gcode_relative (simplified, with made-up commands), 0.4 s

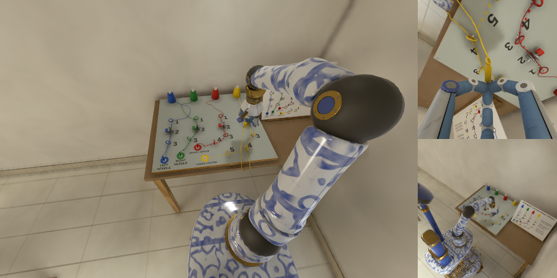R 501 -109 919, 14 -15 -98, 97 23 11, 0, tips 0 -7 133, 7 5 133, -6 4 132. Base. Head -6 51. Camera 15 142 1427, 62 -7 -78, -11 -99 0

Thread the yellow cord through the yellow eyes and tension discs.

G91 G1 X-15.7 Y-4.3 Z27.2 A-1.7 B-1.4 C-10.3 S0.0
